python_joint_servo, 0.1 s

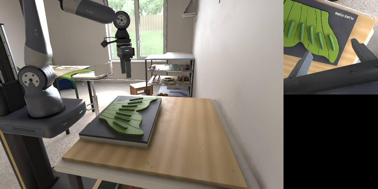R joints -21 18 92 0 70 168, 425 138 186, 1 0 -100, -55 84 0, 90. Torso joints 442. Base. Camera 678 -548 348, -24 90 -35, 97 24 -4
arm.servo_j([-0.362, 0.314, 1.607, -0.003, 1.216, 2.928])
arm.gripper.move(0.090)
torso.move(0.442)
base.move(0.000, 0.000, 0.000)

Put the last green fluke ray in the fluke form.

arm.servo_j([-0.364, 0.312, 1.603, -0.002, 1.226, 2.929])
arm.gripper.move(0.110)
